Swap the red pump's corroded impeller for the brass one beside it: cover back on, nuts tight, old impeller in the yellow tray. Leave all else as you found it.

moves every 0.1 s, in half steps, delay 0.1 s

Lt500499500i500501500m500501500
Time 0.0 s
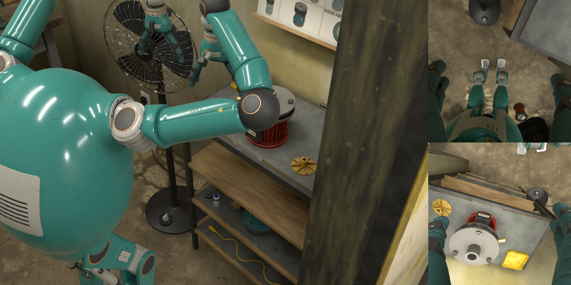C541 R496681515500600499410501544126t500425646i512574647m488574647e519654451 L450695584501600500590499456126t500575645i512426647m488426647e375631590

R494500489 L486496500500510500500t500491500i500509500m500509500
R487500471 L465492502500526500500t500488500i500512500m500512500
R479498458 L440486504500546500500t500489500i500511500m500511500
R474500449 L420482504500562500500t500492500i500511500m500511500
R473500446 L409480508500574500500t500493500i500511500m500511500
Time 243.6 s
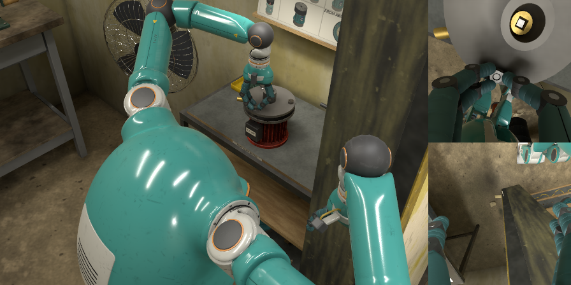C541 R553681379500600499447501584126t500425646i512574647m488574647e548658314 L525711533499600500580501439007t500511644i512487646m488488646e457649561

L498500498498610500500
L498500498498608500500e498504502
L498500498498608500500
L498500500498610500500
L498500500498610500500e498506502
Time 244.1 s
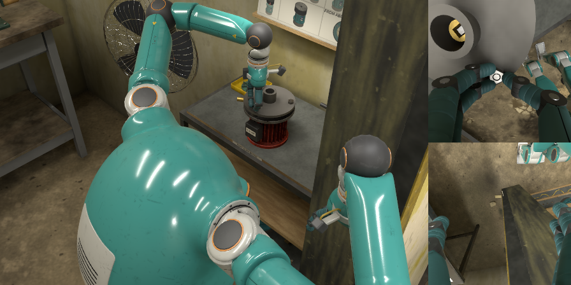C541 R553681379500600499447501584126t500425646i512574647m488574647e548658314 L524711533500600500490500401007t500512644i512487646m488488646e456651562

L500500500498610500500
L500500500498608500500
L500500500498610500500e500506502
L500500502498610500500
L500500502498608500500t500495498i500505498m500505498
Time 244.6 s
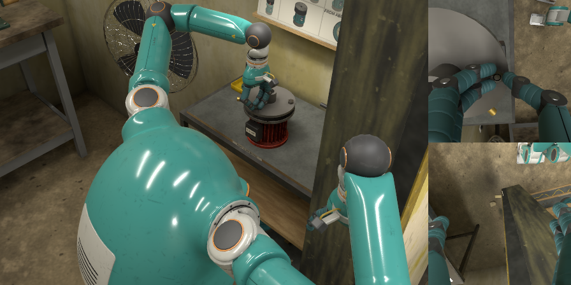C541 R553681379500600499447501585126t500425646i512574647m488574647e548659314 L524711534500600500409500458007t500512644i512488646m488488646e456653563

L500500500500608500500t500498500i500501500m500501500e500504502
L502500500500602500500t500501500i500499500m500499500
L502500500498564500500t500502500i500498500m500497500
L500502500498522500500t500503499i500496500m500496500
L498500500500504500500i500496500m500496500
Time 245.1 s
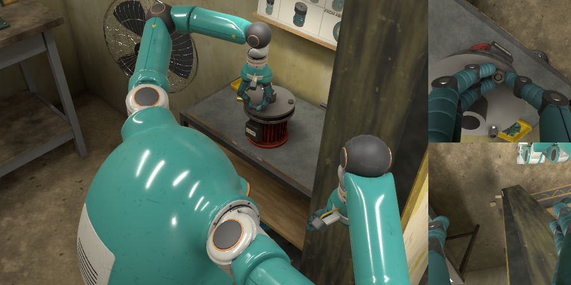C541 R554681379500600499447501584126t500425646i512574647m488574647e548658314 L524711534500600500403500525012t500515645i512486646m488486646e456655563

Lm500497500
L500500500500492500500m500498500
L500494498500454500500t500501500
L500488498502414500500t500502501i500499500m500499500e501486494
L499486496502394500500t500502501e499480494
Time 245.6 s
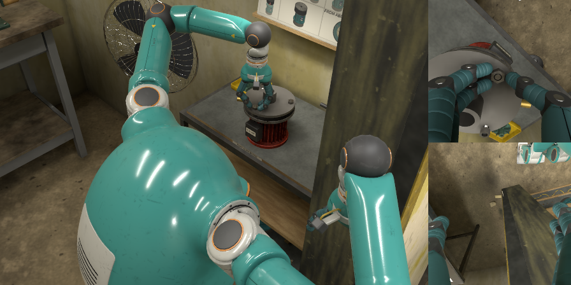C541 R554681379500600499447501585126t500425646i512574647m488574647e548658314 L524710534500600500400500493017t500517644i512483646m488483646e456653563

L495488491500390500500t500502501m500499500
L497492493500392500500
L501502496502392500500
L504500499502390500500
L504500499500390500500e501490496
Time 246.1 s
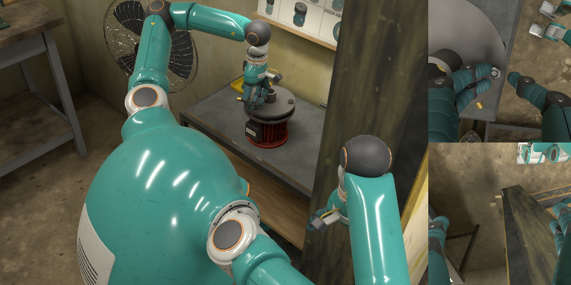C541 R554681379500600499447501584126t500425646i512574647m488574647e548658314 L524709532500600500454500411019t500519645i512483646m488482646e456651562

L502500498500390500500i500499500
L502498500502390500500
L502498500502392500500e501490496
L504502501502392500500
L504500503502390500500
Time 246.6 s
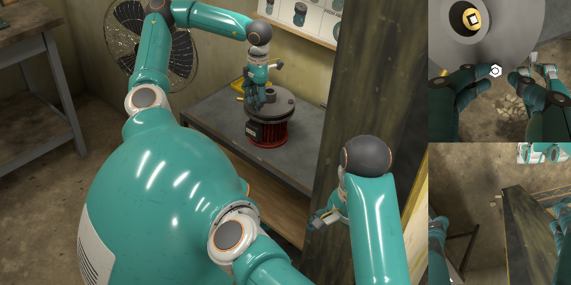C541 R554681379500600499447501584126t500425646i512574647m488574647e548659314 L525709532500600500553500415020t500519645i512482646m488482646e456649561

L502500502502390500500e501490496
L500500502502390500500
L502500502502390500500
L501500504500392500500
L499500504502392498500e497490495
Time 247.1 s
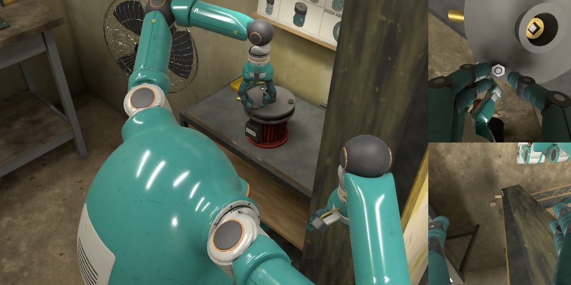C541 R554681379500600499447501584126t500425646i512574647m488574647e548659314 L525709533499600500600501501020t500519645i512482646m488482646e456647561

L499500504502390500500
L500500502502390500500
L498500502502390500500e494490497
L497500504502392500500
L499502506502390500500
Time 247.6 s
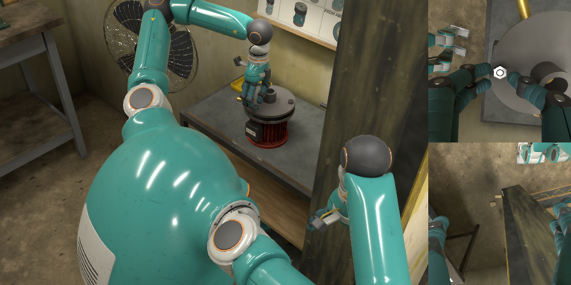C541 R554681379500600499447501584126t500425646i512574647m488574647e548658314 L525709534500600500550500586020t500519645i512482646m488482646e455644559

L501510506500390500500
L501512504500390498500e499492496
L498514502502400500500t500496500i500503500m500504500
L498508498502438500500t500495500i500504500m500505500
L500504498500476500500t500495500
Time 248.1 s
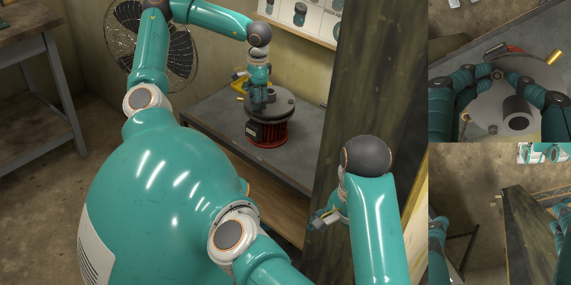C541 R554681379500600499447501584126t500425646i512574647m488574647e548658314 L524711535500600500465500594015t500516645i512484646m488484647e455643559

L500500500t500495500i500504500m500505500
Lt500500501i500504500m500505500
Lt500501500i500499500m500505500
Lt500496498i500501499m500501499
Lt500492496i500504498m500502498
L500502502500508500500t500492497m500502498
